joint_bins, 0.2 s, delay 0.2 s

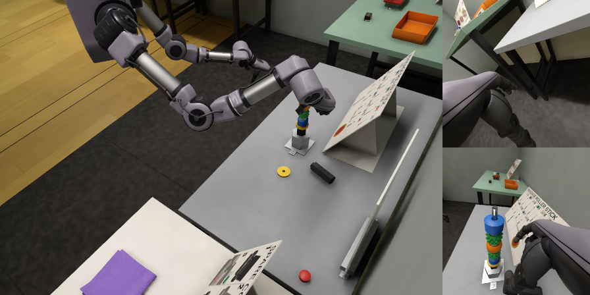R joints 37 34 80 58 -90 -4, 600 -412 967, -12 35 -93, 97 22 -5, 40, tips 15 10 117, 24 87 124, 5 43 74, -11 40 66, -27 38 59. L joints 24 -10 52 -15 -40 10, 614 171 669, 0 0 -100, -100 0 0, 96, tips 15 12 123, 26 -105 124, 5 -106 125, -16 -106 122, -40 -102 103. Torso joints 429. Base. Camera 194 -1187 1705, 8 68 -73, 97 -21 -8

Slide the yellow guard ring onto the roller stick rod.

105 133 128 132 147 107 89 128 131 128 128 125 128 128 128 128 128 128 128 128 128 128 127 128 129 128 128 128 255 128 128 128 128 128 128 128 128 128 128 128 128 128 128 128 128 128 128 128
